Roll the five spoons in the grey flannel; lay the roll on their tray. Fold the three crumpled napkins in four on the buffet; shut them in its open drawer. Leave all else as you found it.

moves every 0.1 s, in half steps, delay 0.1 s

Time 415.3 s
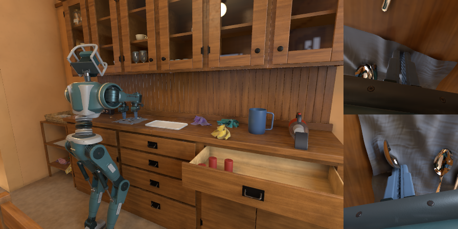C511 R406596712500600500476500403002e424535640 L373597718500600500549500587006e303517710

L500510500
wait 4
L500508500
R501498503
R501494503
R501492503 L500508500501500498500
R503492504
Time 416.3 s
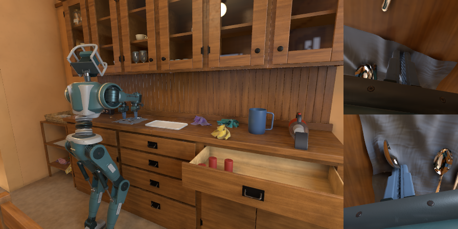C511 R406595712500600500476500403002e424535640 L373597718500600500549500587006e303517710

R503490504
R503490504
R504490504
R504490504
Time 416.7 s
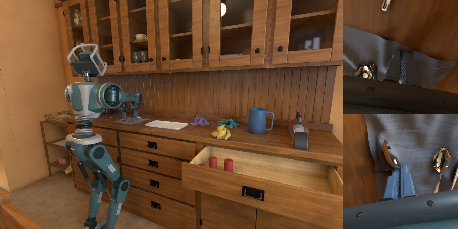C511 R406593713500600500476500403002e423534640 L373597718500600501549499587006e303517710

R504490502
R504490502
R505492503
L498508499
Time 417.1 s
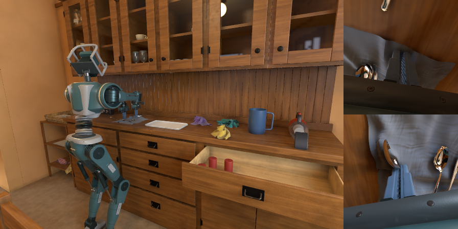C511 R407591713500600500476500403002e423532640 L374597718500600501549499587006e303517710

hold
hold
hold
hold
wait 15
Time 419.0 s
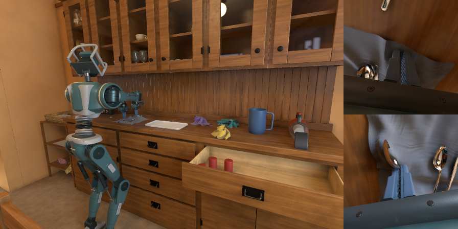C511 R407591713500600500476500403002e423532640 L374597718501600501549499587006e303517710

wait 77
R502498501
R503494499
R503492499
R505490498
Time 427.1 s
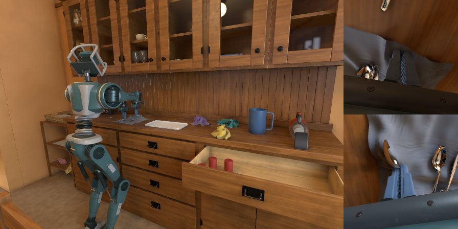C511 R407590713500600500476500403002e423532640 L374597718501600501549499587006e303517710

R505490498
R505490498
R505490498
R504490497
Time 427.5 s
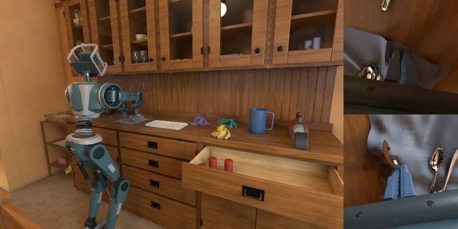C511 R408588713500600500476500403002e425531640 L374597718501600501549499587006e303517710

R505490498
R505490498
R505490498
R505488498
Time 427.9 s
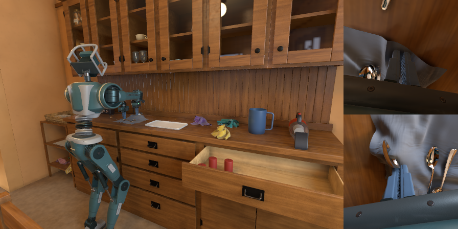C511 R409586712500600500476500403002e426530639 L374597718501600501549499587006e303517710

R505488498
R505490498
R505492498
hold
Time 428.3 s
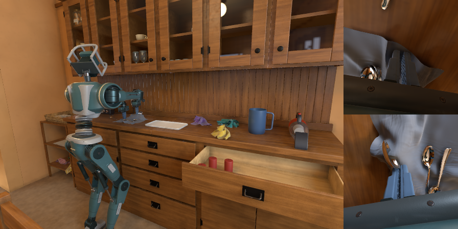C511 R409584711500600500476500403002e427529639 L374597718501600501549499587006e303517710

hold
hold
hold
hold
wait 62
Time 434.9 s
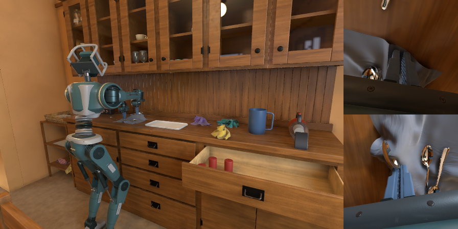C511 R410584711500600500476500403002e428529639 L374597718501600501549499587006e303517710

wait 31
L496510500
L496514500
L496516500
L496518500
hold
hold
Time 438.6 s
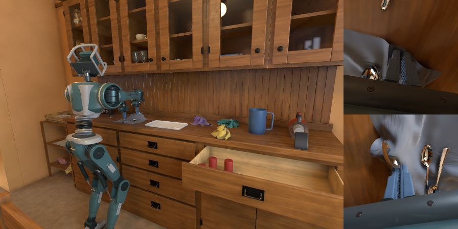C511 R410584711500600500476500403002e428529639 L374597718501600501549499587006e303517710

L496520500
hold
hold
R503500504
hold
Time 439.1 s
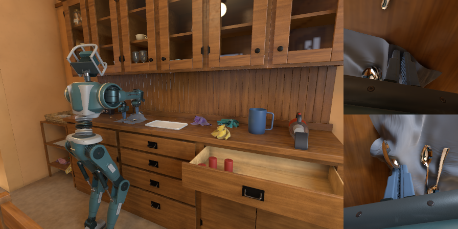C511 R410584711500600500476500403002e428529639 L374597718501600501549499587006e303517710

hold
hold
R504502502
R506506501
R507510499
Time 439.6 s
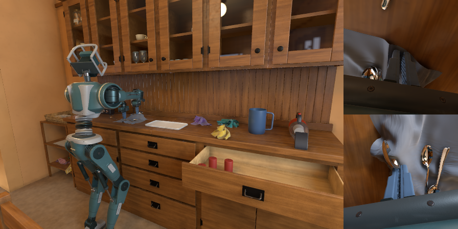C511 R410584711500600500476500403002e428529639 L374597718501600501549499587006e303517710

R509510500
R508510502
R508512502
R509512500
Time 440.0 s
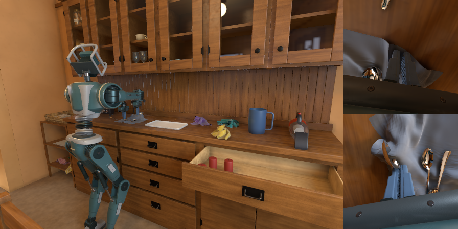C511 R411586711500600500476500403002e428530638 L374597718501600501549499587006e303517710

R509510500
R508510502
R509512500
R509512500
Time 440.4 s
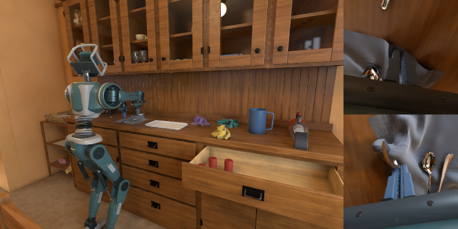C511 R412588711500600500476500403002e429531638 L374597718501600501549499587006e303517710

R509512500
R511512501
R511512501
R511512501
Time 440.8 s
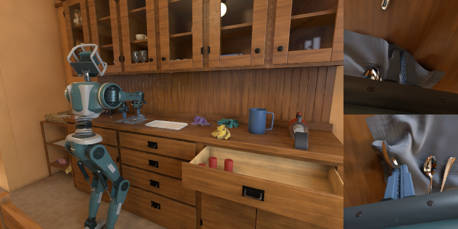C511 R413590711500600500476500403002e430532638 L374597718501600501549499587006e303517710

R512512499
R513510500
R516508499
R516504499
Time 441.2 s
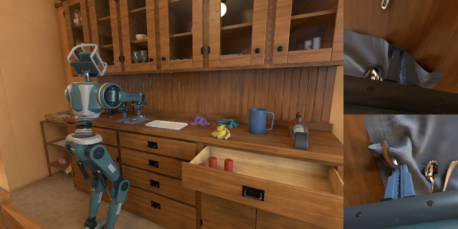C511 R415592710499600500476500403002e430533637 L374597718501600501549499587006e303517710

R519502498 L493520501
R519502498
R521502499
R521502497
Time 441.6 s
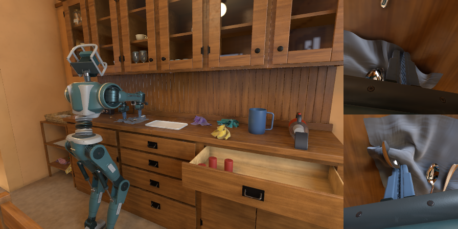C511 R416592710499600500476500403002e431533636 L375597718502600501549499587005e303517710

R523502498
R523504498
R526504497
R528502498
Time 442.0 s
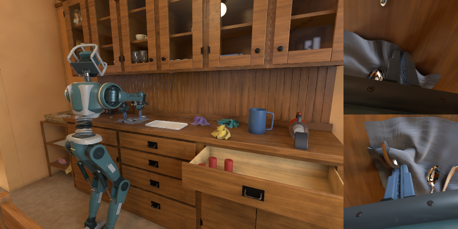C511 R418592709498600500477500403002e433533636 L375597718502600501549498587005e303517710

R526502497 L487522500
R526502497
R528502498 L486522502
R513502500
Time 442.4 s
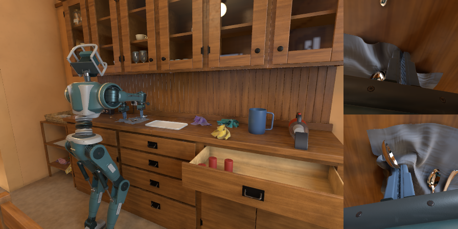C511 R422592709499600500476500403002e434533635 L375597718502600501549498587005e303517710

hold
R502502501
hold
hold
R502502501
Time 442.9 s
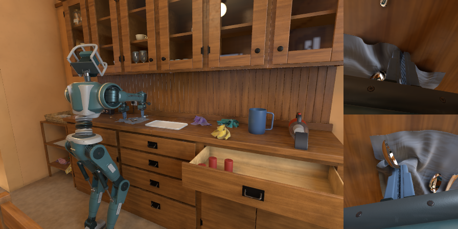C511 R423592708500600500476500403002e435533635 L375597718502600501549499587005e303517710

R506502501
R511502501
R512500499498498499500
R513500500
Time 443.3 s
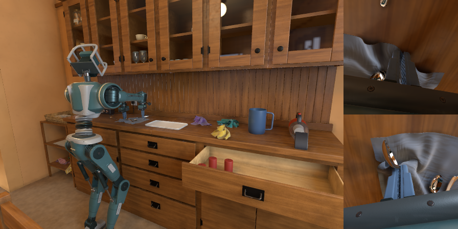C511 R424592708500600500476500403002e435533634 L375597718502600501549499587005e303517710

R516500499500498500500
R518502500
R511502501500498500500
R509502500
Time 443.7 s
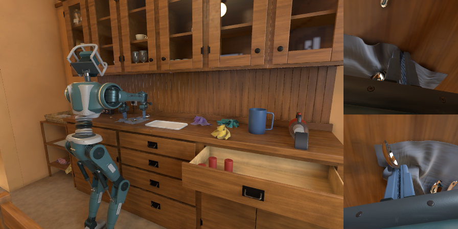C511 R427592708500600500477500403002e436533634 L375597718502600501549499587006e303517710

R512502499500498500500
R512502499500496500500
R511502501
R511502501
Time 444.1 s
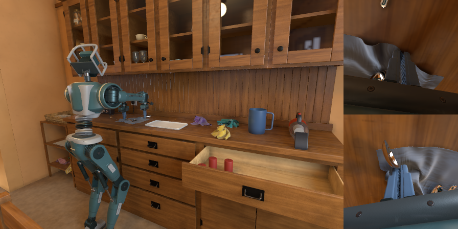C511 R430592707500600500479500402002e437533633 L375597718502600501549499587006e303517710

R513500500500498500500
R513500500
R513502500498498499500
R513502500499498497500
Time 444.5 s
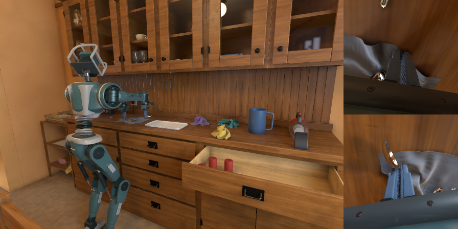C511 R432592707499600500481500402002e438533633 L375597718502600501549499587006e303517710

R513502500
R511502501500498500500
R511502501
R511500501500498500500
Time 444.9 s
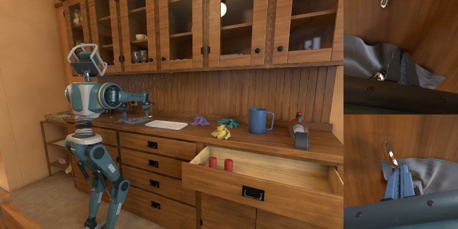C511 R435593706500600500482500402002e439533632 L375597718501600501549499587006e303517710

R512500499500498500500
R512502499500498500500
R511502501500498500500
R511502501500498500500
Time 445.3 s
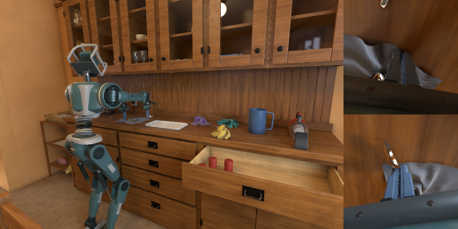C511 R437593706500600500483500401002e440533631 L375597718502600501549499587006e303517710

R513502500498498499500
R513502500498498499500
R513500500500498500500
R513500500500498500500
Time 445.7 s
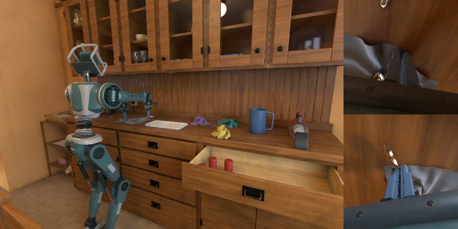C511 R439593706500600499485499401002e440533631 L375597718502600501549499587006e303517710

R516502499
R516502499499498497500
R519502498
R519502498501498498500
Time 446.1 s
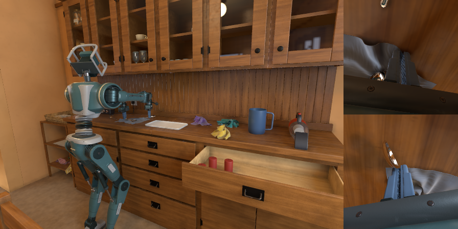C511 R441593705500600500487500401002e440533631 L375597718502600501549499587005e303517710

R521502499
R521502499
R511500501498498499500
R509500500
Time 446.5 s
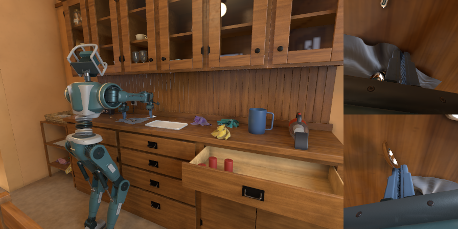C511 R444593705500600500488500401002e442533630 L375597718501600501549499587006e303517710

hold
hold
hold
R504502502503500499500
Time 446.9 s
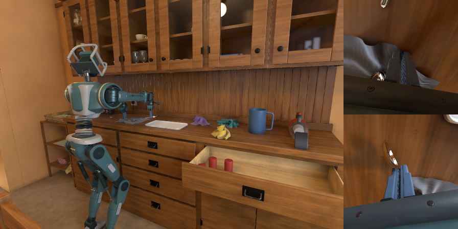C511 R445593705500600500488500401002e441532630 L375597718502600501549499587006e303517710

R506502505504500500500
R510500507507500499500
R513500506510502498500
R514500507510502498500
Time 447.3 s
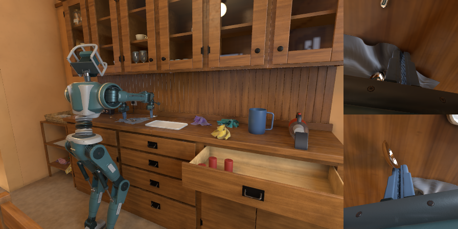C511 R446592705501600504488504401002e443533629 L375597718502600501549499587006e303517710

R514500507510502498500
R516498508510502498500
R516500508510502498500
R519500507511502496500
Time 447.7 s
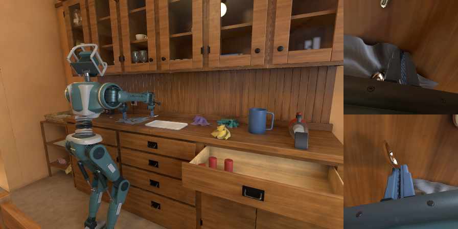C511 R448592707501599512487512401002e447533626 L375597718502600501549499587006e303517710

R514500507512500499500
R509500509512500499500
R509500509510502498500
R510500507510502498500
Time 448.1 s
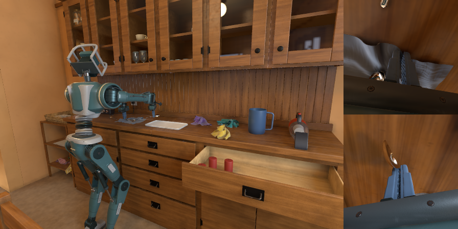C511 R451592708503598520487520403002e450534623 L375597718501600501549499587006e303517710

R512500508512502499500
R512498508510500498500
R512498508509500500500
R509500509509502500500
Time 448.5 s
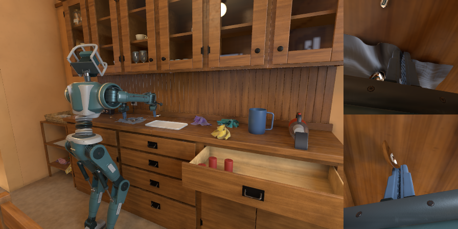C511 R454591709504596527486528405002e453534620 L375597718501600501549499587006e303517710

R512500508512502499500
R512498508510502498500
R510500507510500498500
R508500506507500499500
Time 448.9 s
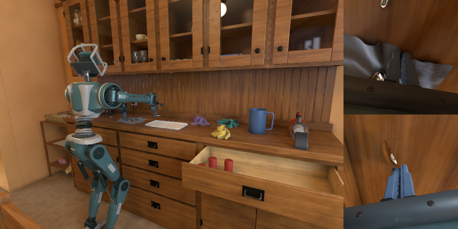C511 R456591711505594535485535407002e455535617 L374597718501600501549499587006e303517710

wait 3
R501502503
hold
R499498502 L491518500
R501492498 L491512500
